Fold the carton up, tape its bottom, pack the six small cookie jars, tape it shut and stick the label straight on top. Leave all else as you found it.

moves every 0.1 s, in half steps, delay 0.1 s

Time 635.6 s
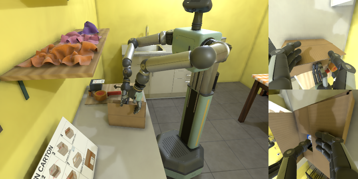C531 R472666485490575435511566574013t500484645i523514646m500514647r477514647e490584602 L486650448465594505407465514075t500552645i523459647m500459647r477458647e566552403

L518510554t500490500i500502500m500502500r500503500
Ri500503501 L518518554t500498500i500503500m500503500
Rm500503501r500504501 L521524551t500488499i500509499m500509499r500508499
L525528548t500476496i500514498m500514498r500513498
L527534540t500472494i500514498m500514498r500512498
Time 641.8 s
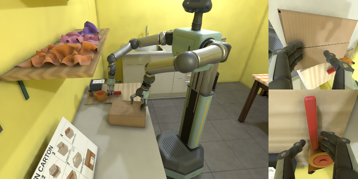C531 R436684554486599498512500401042t500469645i523529647m500529647r477529646e492586607 L498665476466594505407466514059t500539645i523462646m500462647r477462647e554561414

Rt500501500i500499500m500499500r500500501
Rr500499501
Rt500501500i500498500r500499500
Rt500505500i500495500m500496500r500496500
Ri500495500m500495500r500495500
Rt500505500i500495500r500495500
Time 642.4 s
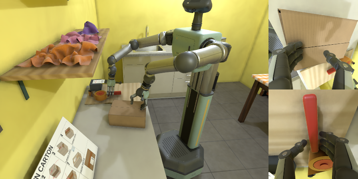C531 R435686554486599498512500401035t500473645i523525647m500526646r477526647e492587606 L498665476466594505407466514059t500539645i523462646m500462647r477462647e553561414

Rt500505500i500495500m500495500r500495500
Rt500505500i500495500m500495500r500495500
Rt500505500i500499500r500495500
Rt500505500m500495500r500495500 Li500493501
Rt500499500m500495500r500498500
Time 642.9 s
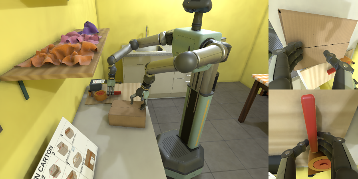C531 R435686554486599498512500401021t500481645i523519647m500519646r477519647e492587606 L498665476466594505407466514059t500539645i523462646m500462647r477462647e553561414

Rt500505498i500496499m500498499r500496499
Rt500517493i500490497m500492497r500490497
Rt500529485i500484494m500487494r500485494 Li500493502
Rt500531483i500484494m500484494r500483493
R503498499i500483494m500484494r500483493
hold
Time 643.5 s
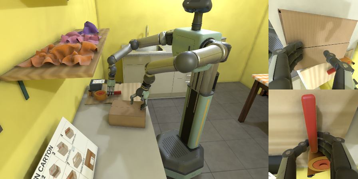C531 R435686554486599498512500401016t500483644i523517646m500517646r477517647e492587606 L498665476466594505407466514059t500539645i523462647m500462647r477462647e553561414

Rr500483493 Li500493501
Ri500483493
R503496499499500497500
R504482506483500493500 Lm500498500
R508466513465500485500
R508458521457502482500
R505456523456504482500
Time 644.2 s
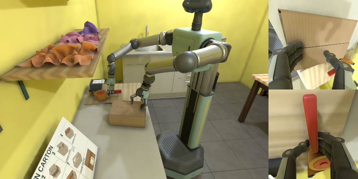C531 R436683556492599486511486402016t500484644i523517646m500517646r477518647e494586612 L498665476466594505407466514059t500539645i523462647m500462647r477462647e553561414

R503458522456504482500t500528485m500483493r500481492 Lr500498501
R503462522456504482500
R502466521455506483500
R501470523455508483500
R503472524456508482500
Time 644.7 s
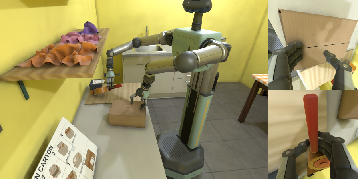C531 R437673561507585447500447415016t500484643i523517646m500517646r477517647e499586623 L498665476466594505407466514060t500539645i523462647m500461646r477462647e553561414

R503472522456510482500
R503476522457510482500e494510479
R503472522459512483500e489510475
R502444520462516475500e490502480 Lr500498500
R503416518466518468500 Lm500500501
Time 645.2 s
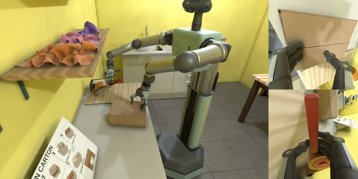C531 R438667566513558420483422440016t500484643i523517646m500517646r477517647e499589620 L498665476466594505407466514060t500539645i523462647m500461646r477462647e554561414

R502402513469518465500 Li500494501
R505404510469518465500
R505414497473518466500t500527486i500480493e514498521
R503420484477518467500
R504438474483514476500e514524509 Li500494500
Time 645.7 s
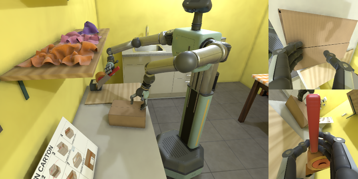C531 R437642570509525404445421474016t500484644i523518647m500517646r477516647e500587623 L498665476466594505407466514060t500539645i523462647m500462647r477462647e553561414

R506462468490510484500e521538513
R507474466495506490500e526542517
R503476470496506494500e525540514
R503476470496506494500e524536510
R503476470497506495500e522532509
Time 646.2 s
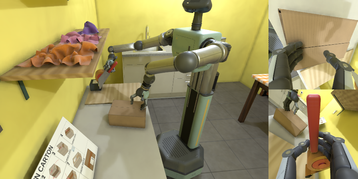C531 R437632564505516401431429485016t500484644i523518647m500517646r477516647e506596628 L498665476466594505407466514060t500539645i523462646m500462647r477462647e554561414

R503476472497506495500e520528509 Li500494501
R503470451495510488500e529540509
R505458418496512480500e535554496
R509448400495516475500i500480491m500482492r500483493e527564481
R508444396494518473500
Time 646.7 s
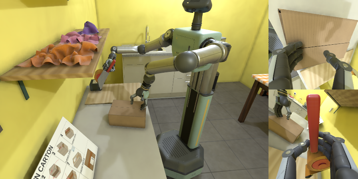C531 R437626553499514401422437492016t500484644i523518647m500517646r477516646e514607630 L498665476466594505407466514060t500539645i523462646m500462647r477462647e554561414

R508446397494516473500
R506446397496516473500
R499456397497516472500
R491468396496514467500
R474494399495508465500 Lm500501500
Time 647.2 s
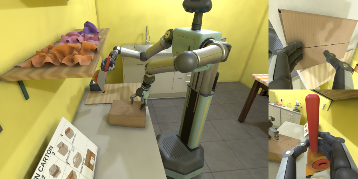C531 R438613523487514402407463507015t500484644i523518647m500517646r477516646e515621617 L498665476466594505407466514060t500539645i523462646m500462647r477462647e553561414

R453524409495504465500 Lm500501500
R442544418495502463500 Lm500501500
R438550424495502463500 Li500494501m500499500
R451554432496502467500
R466558441498500474500
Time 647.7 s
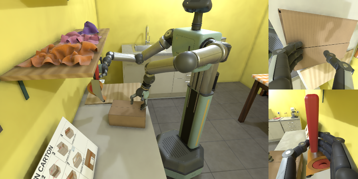C531 R425620498488514402401499512015t500484644i523517647m500517646r477517647e503617595 L498665476466594505407466514059t500539645i523462646m500462647r477462646e553561414

R488558458500500485500
R512550481501502498500
R522534497
hold
R504496499 Lr500498501
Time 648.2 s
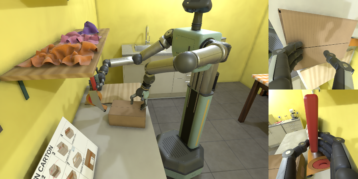C531 R423634489489514402402512513015t500484644i523517646m500517646r477517647e501616585 L498665476466594505407466514059t500539645i523462646m500462646r477462646e553561414

hold
hold
R513496494t500527487
R528498484 Li500495502
R530500486499500491500
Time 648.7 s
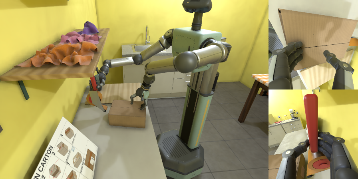C531 R423634488489514402401511513016t500484644i523517646m500517646r477517647e501617585 L498665476466594505407466514059t500539645i523462646m500462646r477462647e553561414

R520498496497500478500
R512498508495500469500
R513498517494498467500 Li500494501
R514500521495498465500
R515500519496500465500t500528486i500486494m500483493r500479491
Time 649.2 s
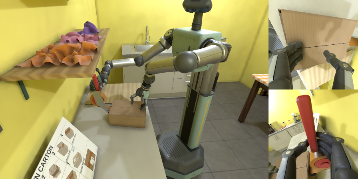C531 R428634488491513401405528512016t500483644i523515645m500517646r477518647e504620585 L498665476466594505407466514060t500539645i523462647m500462646r477462647e553561414

R517492514497500472500i500489495r500476490
R515476507498500479500 Lr500497500
R513462500499498485500t500529485i500492497m500483493r500472489
R511456497i500493498r500473490
R511466497r500474491
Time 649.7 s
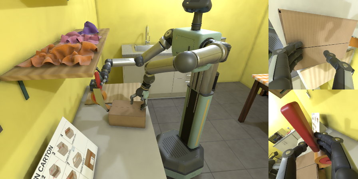C531 R430631493493513401413548512017t500482645i523510643m500517646r477524648e505621587 L498665476467594505407466514060t500539645i523462647m500462647r477462647e553561414

R509482497r500471489 Li500495501m500501500
Lr500498501
R510496495
Ri500494498r500471488
hold
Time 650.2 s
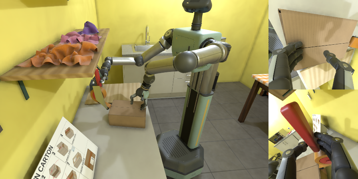C531 R430626493494512401413548512017t500482645i523511644m500517646r477524648e504621587 L498665476466594505407466514059t500539645i523462647m500462646r477462647e553561414

R509496490500498500500
R509490480503498516500 Li500496501
R508488475505498525500
R506486475505498529500
R513482479505500529500
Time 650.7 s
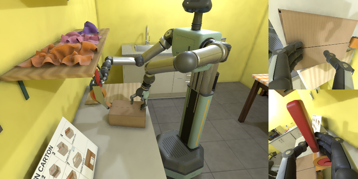C531 R430625490492514401407536512017t500482645i523513645m500517646r477521647e505621587 L498665476466594505407466514059t500539645i523462647m500462647r477462647e553561414

R522476484503502528500i500490497r500477491
R534476486503502528500 Li500495501
R540474488503502528500i500488496
R545474489504502527500 Lr500497500
R547478492505502525500
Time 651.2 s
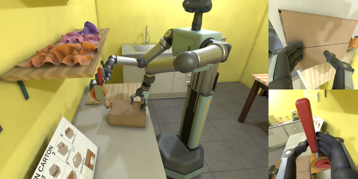C531 R436620485487516402401509514016t500483645i523515646m500517646r477519646e509626589 L498665476466594505407466514059t500539645i523462647m500462647r477462647e553561414

R547482492503502524500
R547484492502502521500
R549488492502502521500 Lm500499500
R547492492502502520500e526518517
R545504491503502518500
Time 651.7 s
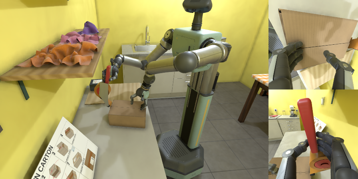C531 R448616483482516403402487516016t500483645i523515646m500516646r477518646e518633593 L498665476466594505407466514059t500539645i523462646m500462646r477462646e553561414

R542516494502500513500 Lr500497501
R530516497 Li500495501
R513506498499500504500
Lr500496501
hold
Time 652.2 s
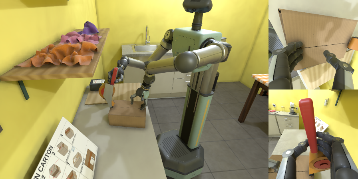C531 R457619482479515403404477517016t500483645i523515646m500516646r477517646e524637596 L498665476466594505407466514059t500539645i523462646m500462646r477462647e553561414

Ri500486495m500484494r500481492
R502500501501500503500
R502506501
R503508499
hold
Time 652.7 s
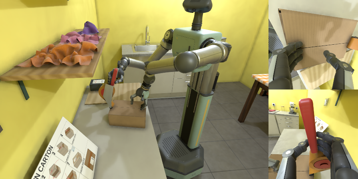C531 R457620482479515403404477517016t500483645i523515646m500516646r477517646e524637596 L498665476466594505407466514060t500539645i523462646m500462646r477462647e553561414

hold
Li500494501
Re493492510
Re485482529
Re480474538
Re477472539
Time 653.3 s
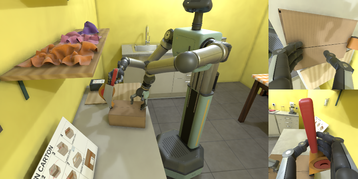C531 R457620481479515403404476517016t500483645i523515646m500516646r477517646e523636599 L498665476466594505407466514060t500539645i523462646m500462646r477462647e553561414

R504502501500498500500e478470535 Lr500496500
R511506499501494496500e483478520
R523510495504492493500
R540510492504494493500
R552508494 L503508499
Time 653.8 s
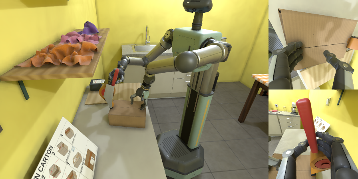C531 R458620481482516403404478514016t500483645i523515646m500516646r477518646e518630606 L498665476466594505407466514060t500539645i523462646m500462646r477462646e553561414

R544506495t500529485i500489495r500477491 L503500499
R528506497 L501490496503500499500i500495501
R520506498 L490492484517500487500r500498501
R520506498 L478496472531500474500i500501500r500502500
R520506496 L474500462538502466500i500504499r500503500
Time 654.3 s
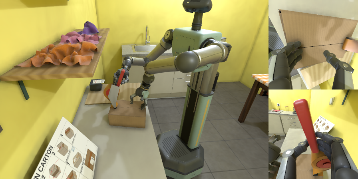C531 R467621480483517403403479513016t500483645i523514646m500517646r477520647e522632607 L498664476468595507406467514060t500539645i523458647m500462646r477459647e555561412

R520506496 L472500464541502465500
R520506498 L471500466540502467500r500502500
R519506500 L472502468538502466500
R520506498 L474502469538504466500i500501500
R520506498 L476504469540502467500e441526573
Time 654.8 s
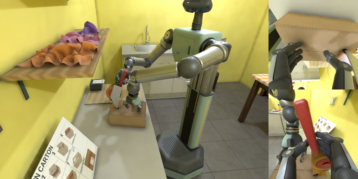C531 R471621479483518403403478513016t500483645i523514646m500517646r477520647e523633608 L490664466501590544400497508060t500539645i523461646m500462646r477461647e555567412

R517506499 L478510472537500470500e435532591
R517506499 L478514476529500474500e440552603
R519506500 L484514484520502483500e461558582
R520506498 L494516492508502494500e484542543
R533506494 L504516495t500504500e496524518
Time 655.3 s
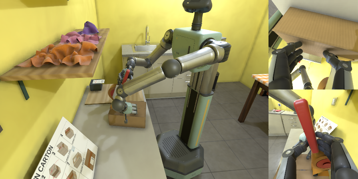C531 R475621479484518403403478512016t500483645i523514646m500517646r477520647e525634609 L484666460523569568403520512057t500536645i523461647m500462646r477462647e541577433

R558506489 L506516496i500503500
R571506487 Lt500506501
R575506488 Lt500507501
R573506490 Lt500508501i500504500
R575506488 Lt500509501
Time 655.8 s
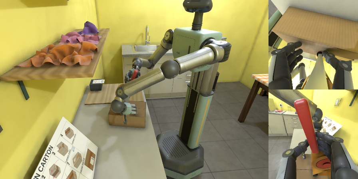C531 R490621478483518403403478513016t500483645i523514646m500517646r477520647e532637610 L484666460523569569403520513056t500536644i523460646m500462646r477462647e541579435

R576506487499500496500 Li500505500
R575506488 Lt500510501
R575506488 Lt500511501
R575506488 Li500506500
R560504490502498486500 Lt500512501i500506501
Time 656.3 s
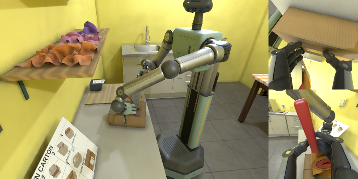C531 R509621475483518403403478513016t500483645i523514646m500517646r477520647e542643609 L484666460523569569403520513057t500536644i523460646m500462646r477462647e541579435

R536500493506494468500
R521498494507494473500 Lt500512501
R518494495502498494500 Lt500512501
R522486497496504520500i500484494r500482493
R523490499495506534500 Lt500514501i500506500
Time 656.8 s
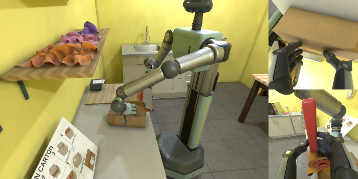C531 R519621474489523403401492510016t500483645i523516647m500516646r477516646e542643607 L484666460524568569403520513058t500537644i523461647m500462646r477462647e541579435

R530496497497504535500
R544504493499502529500 Lt500514501i500506499
R556508491502502526500 Lt500514501
R557512493503502528500
R555516492505500531500 Lt500515500
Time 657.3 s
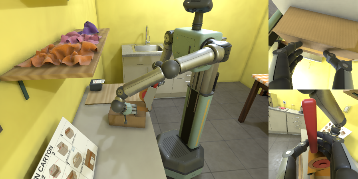C531 R528620473481517403407467513016t500483645i523516646m500516646r477516646e562649606 L484666460523568569403520513059t500538645i523462647m500462646r477462647e541579435

R553522492504500533500
R552528494505500537500 Lt500515500
R552530494505502537500
R549532492505502535500 Lt500515500
R546536494505500537500
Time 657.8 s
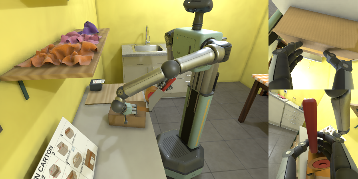C531 R544626471476514404421440511016t500483645i523516647m500516646r477516646e588648607 L484666460523568569403520513059t500539645i523462647m500462646r477462647e541579435

R542540494505500537500
R542544494505500535500
R537544495504500535500
R535546495504500535500
R533550496506500533500
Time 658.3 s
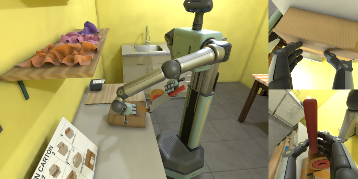C531 R556637469472509405443418509016t500483645i523516647m500516646r477516646e600644610 L484666460523568569403520513060t500539645i523462647m500462646r477462647e541579435

R530550497506500533500 Lt500513500
R527552496506498533500
R523552495504498533500i500483493m500485494r500483492
R516540497502500526500 Li500504500
Lt500512501
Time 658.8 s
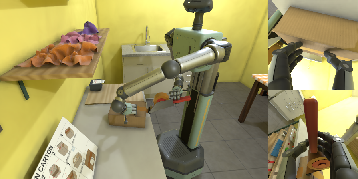C531 R565653468470503405473404505016t500483645i523517647m500516646r477516646e600643611 L484666460523568569403520513060t500540644i523462647m500462646r477462647e541579435

hold
R498498499
Lt500512501
R498500499501500503500 L503518499
Lt500512501
R491498501
R482496503 Lt500511501
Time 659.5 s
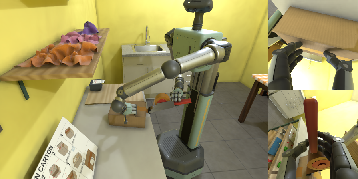C531 R566655468470502405478403505016t500483645i523517647m500516646r477516646e600643611 L484666460523568569403520513060t500539645i523462647m500462646r477462647e541579435

R479496502
R480496502
hold
hold
R498498499 Lt500511500
